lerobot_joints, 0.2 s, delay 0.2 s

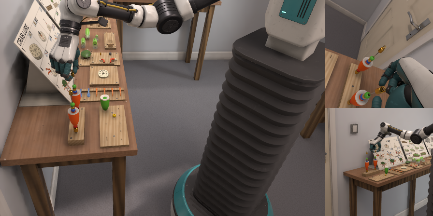R joints 44 35 59 55 -84 -52, 568 -458 182, 0 0 -100, 80 61 0, 10, tips 17 29 106, 17 65 108, 6 43 74, -10 40 66, -21 40 59. Torso joints 449. Base. Camera 949 247 691, -61 -49 -62, -69 72 10
{"j1.pos": 44.1, "j2.pos": 34.8, "j3.pos": 58.9, "j4.pos": 54.9, "j5.pos": -84.3, "j6.pos": -52.3, "grip.pos": 10, "thumb_x.pos": 17.3, "thumb_y.pos": 28.9, "thumb_z.pos": 106.4, "index_x.pos": 17.5, "index_y.pos": 64.7, "index_z.pos": 108.0, "middle_x.pos": 6.1, "middle_y.pos": 43.2, "middle_z.pos": 73.9, "ring_x.pos": -9.6, "ring_y.pos": 40.4, "ring_z.pos": 65.7, "little_x.pos": -21.1, "little_y.pos": 39.5, "little_z.pos": 59.5, "t1.pos": 449.2, "forward.pos": 0.0, "left.pos": 0.0, "turn_left.pos": 0.0}

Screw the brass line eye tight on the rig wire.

{"j1.pos": 53.6, "j2.pos": 33.2, "j3.pos": 44.1, "j4.pos": 54.6, "j5.pos": -89.7, "j6.pos": -70.2, "grip.pos": 11, "thumb_x.pos": 17.2, "thumb_y.pos": 28.9, "thumb_z.pos": 106.4, "index_x.pos": 17.4, "index_y.pos": 64.4, "index_z.pos": 107.9, "middle_x.pos": 5.8, "middle_y.pos": 43.8, "middle_z.pos": 73.8, "ring_x.pos": -9.7, "ring_y.pos": 40.6, "ring_z.pos": 65.6, "little_x.pos": -20.9, "little_y.pos": 39.5, "little_z.pos": 59.6, "t1.pos": 449.2, "forward.pos": 0.2, "left.pos": 0.1, "turn_left.pos": 0.0}
